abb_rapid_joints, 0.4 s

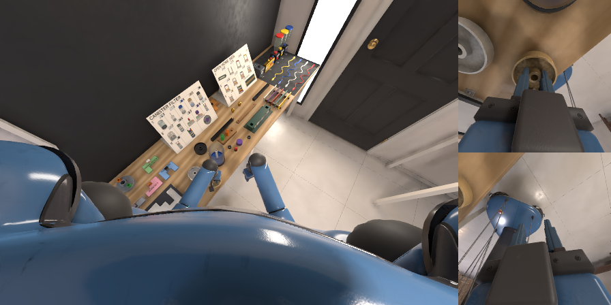R joints -24 -3 97 0 -94 -9, 385 -80 102, 0 0 -100, 54 -84 0, 40. L joints -16 -8 89 0 -81 14, 361 136 30, 0 0 -100, -2 -100 0, 24. Torso joints 791. Base. Camera 93 8 947, 46 6 -89, 13 -99 0
T_ROB_R: MoveAbsJ [-24.0,-3.5,97.4,0.0,-94.0,-9.0], vmax, fine, tool0;
T_ROB_R: g_MoveTo 39.6;
T_ROB_L: MoveAbsJ [-15.8,-8.2,88.9,0.1,-80.7,14.4], vmax, fine, tool0;
T_ROB_L: g_MoveTo 24.3;
Set_torso [790.9];
Set_base [0.0,0.0,0.0];

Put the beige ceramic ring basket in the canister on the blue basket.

T_ROB_L: MoveAbsJ [-15.7,-9.4,101.8,0.1,-92.4,14.4], vmax, fine, tool0;
T_ROB_L: g_MoveTo 21.5;
Set_base [0.1,0.0,0.0];
